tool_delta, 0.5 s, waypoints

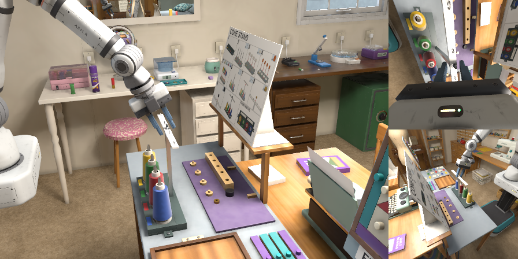R -97 414 1005, 40 91 10, 89 -41 23, 30. Camera 671, -1 39 92, 100 3 0

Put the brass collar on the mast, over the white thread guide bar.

R511535444508500500500
